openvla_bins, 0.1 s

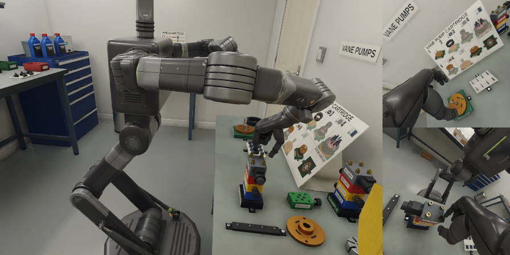R 231 77 719, 0 90 43, -91 -18 38, 14, tips 19 27 123, 14 69 127, 7 43 74, -10 41 63, -22 39 57. L 254 -163 1063, -3 91 41, -99 -8 9, 72, tips 15 -3 125, 23 -90 126, 6 -91 126, -10 -40 66, -22 -39 59. Base. Camera 530, 4 -91 -41

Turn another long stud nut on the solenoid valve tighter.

128 128 128 128 128 128 36 128 128 128 128 128 128 128 128 128 128 128 128 128 128 129 128 128 128 128 128 128 193 128 128 128 128 128 128 128 128 128 128 128 128 128 128 128 128 128 128
